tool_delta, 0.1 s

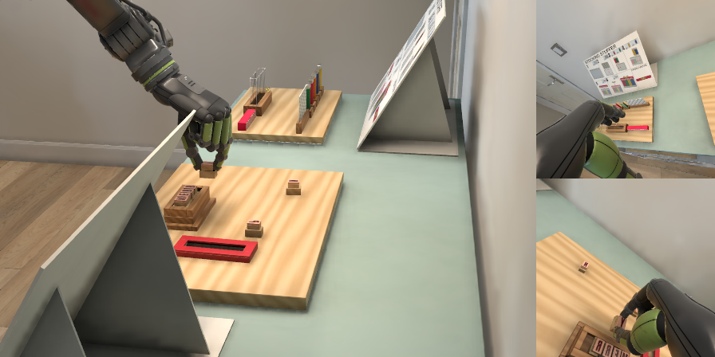R -90 425 1268, 5 100 -2, 97 -5 -23, 5, tips 15 32 124, 16 59 126, 6 44 65, -10 41 58, -21 40 52. L -179 218 1638, 0 100 0, -93 0 -36, 96, tips 15 12 123, 21 -106 124, 4 -106 125, -13 -107 122, -28 -104 102. Base. Camera 530, 0 34 94, 100 0 0

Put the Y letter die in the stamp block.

R522474507501500497495t501512496i502488496m500501498r500501499l500500500 L500500500 B500500500
